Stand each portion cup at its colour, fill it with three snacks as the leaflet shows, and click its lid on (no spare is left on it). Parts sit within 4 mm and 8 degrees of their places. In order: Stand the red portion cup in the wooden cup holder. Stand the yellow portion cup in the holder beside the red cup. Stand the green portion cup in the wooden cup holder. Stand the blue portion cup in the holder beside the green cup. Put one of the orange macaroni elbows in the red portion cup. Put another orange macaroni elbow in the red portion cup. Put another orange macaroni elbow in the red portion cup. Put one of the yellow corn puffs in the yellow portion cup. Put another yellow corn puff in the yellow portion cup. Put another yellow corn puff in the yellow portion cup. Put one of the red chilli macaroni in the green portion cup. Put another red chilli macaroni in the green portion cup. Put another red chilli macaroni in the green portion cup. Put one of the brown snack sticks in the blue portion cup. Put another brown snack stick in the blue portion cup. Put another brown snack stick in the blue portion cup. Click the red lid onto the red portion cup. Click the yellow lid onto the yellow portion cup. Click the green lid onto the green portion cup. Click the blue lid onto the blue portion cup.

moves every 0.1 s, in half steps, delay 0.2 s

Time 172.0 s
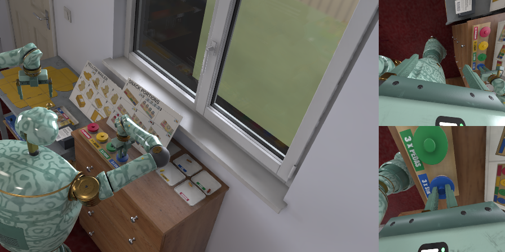C541 R469851577500600499573501568018e512786521 L370773579501600500595499532110e305747566

hold
R500502498500500500540
R500502498500500500540
R500502498498500500532
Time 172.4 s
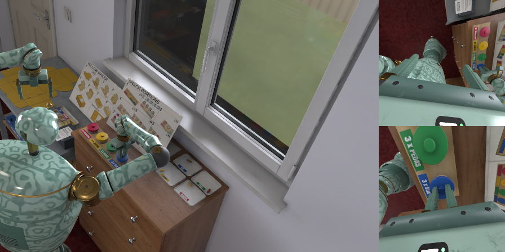C541 R469851577500600499573501568018e512786521 L370773579501600500595499532110e305747566

hold
R500494498
R500470498
R495446495
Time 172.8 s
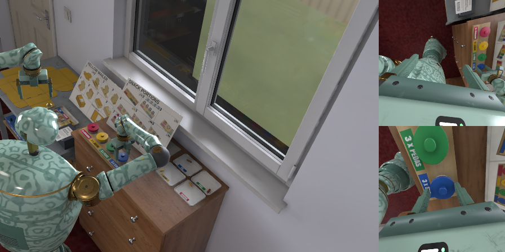C541 R469851577500600499573501568060e512786521 L370773579501600500595499532110e305747566

R479430481502500500500
R462430464
R448440451
R445454448
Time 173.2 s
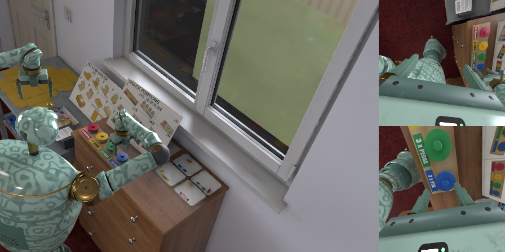C541 R465838573500600500573500568060e511779519 L370773579501600500595499532110e305747566

R453468454
R467478467
R481490482
hold
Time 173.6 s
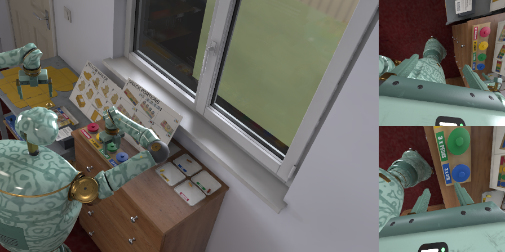C541 R456831565500600500573500568060e510776518 L369773579501600500595499532110e305747566

R500500498
hold
hold
hold
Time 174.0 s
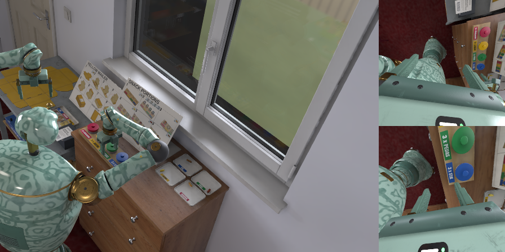C541 R454830563500600500573500568060e510775518 L370773579501600500595499532110e305747566

hold
hold
hold
hold
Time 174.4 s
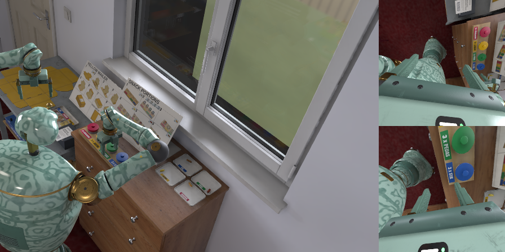C541 R454830563500600499573501568060e510775518 L370773579501600500595499532110e305747566

hold
hold
hold
hold
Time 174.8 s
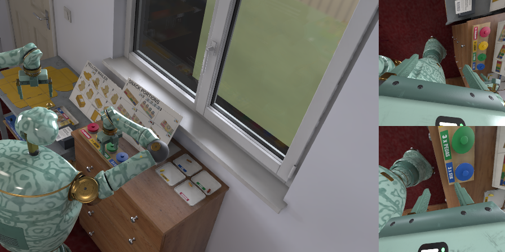C541 R454830563500600499573501568060e510775518 L370773579501600500595499532110e305747566

done
